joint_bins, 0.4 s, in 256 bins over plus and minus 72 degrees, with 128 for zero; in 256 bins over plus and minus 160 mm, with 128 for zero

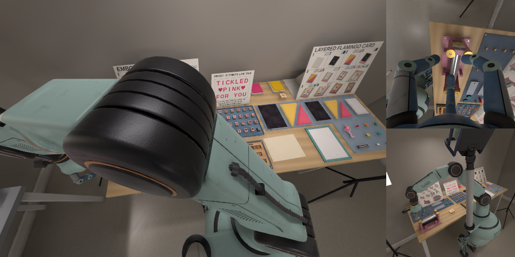R joints -69 34 82 -8 61 97, 199 531 192, -1 0 -100, 91 -41 -1, 48, tips 0 -32 146, 28 16 147, -27 16 146. Torso joints 267. Base. Camera 37 201 694, 47 -7 -88, -14 -99 0

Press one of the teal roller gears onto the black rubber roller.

134 115 143 128 125 146 86 128 128 128 128 128 128 128 128 128 128 128 128 128
